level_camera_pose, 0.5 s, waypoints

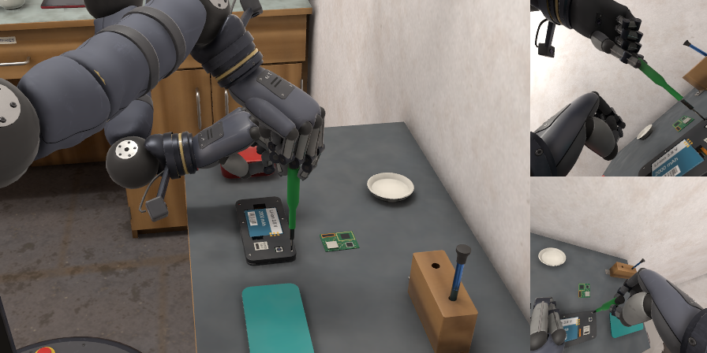R 32 466 716, 4 100 -1, 92 -4 -40, 2, tips 16 35 124, 16 59 125, 6 45 63, -10 43 56, -22 42 50. L 33 528 831, 85 49 19, -51 86 6, 0, tips 21 -44 80, 18 -48 125, 6 -43 74, -10 -40 67, -22 -39 60. Base. Camera 1489, 0 56 83, 100 1 0
R508616429504600499592496460002t500500500i500500500m500500500r500500500l500500500 L508632458585549519449586506000t500500500i500500500m500500500r500500500l500500500 B500500500

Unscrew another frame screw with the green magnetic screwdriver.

R508616429504600499592496460000t504526489i505475488r500499500 Lt500500499
